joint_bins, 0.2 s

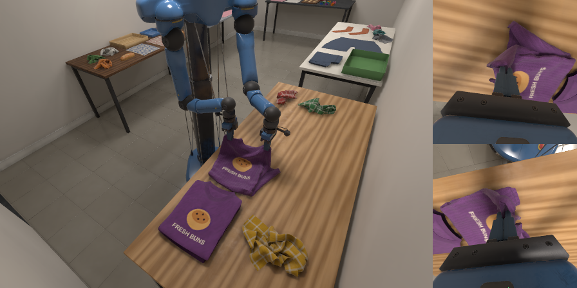R joints -25 -1 115 0 -110 -3, 395 -63 940, 6 2 -100, -47 88 -1, 5. L joints -18 28 75 0 -103 -136, 575 59 944, 1 -1 -100, 43 -90 1, 2. Torso joints 767. Base. Camera 1213 -582 1798, -65 34 -68, 49 87 -4

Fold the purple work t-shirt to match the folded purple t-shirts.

125 128 128 127 127 131 19 130 126 132 129 127 126 0 128 146 95 128
